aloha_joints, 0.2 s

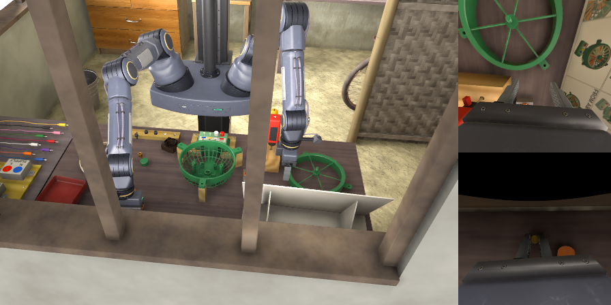R joints 1 77 2 42 -28 48 9, 721 -168 35, 26 2 -97, 8 -100 0, 17. L joints 3 40 -21 99 -10 37 79, 465 339 92, 0 0 -100, 100 0 0, 65. Torso joints 576. Base. Camera 1463 226 1085, -73 -7 -68, -10 99 1
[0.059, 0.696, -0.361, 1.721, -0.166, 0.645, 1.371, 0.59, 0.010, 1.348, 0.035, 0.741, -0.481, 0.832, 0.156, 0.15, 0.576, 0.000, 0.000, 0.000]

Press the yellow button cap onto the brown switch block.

[0.059, 0.697, -0.361, 1.721, -0.166, 0.643, 1.370, 0.59, -0.008, 1.208, 0.057, 0.998, -0.540, 0.744, 0.184, 0.07, 0.576, 0.000, 0.000, 0.000]
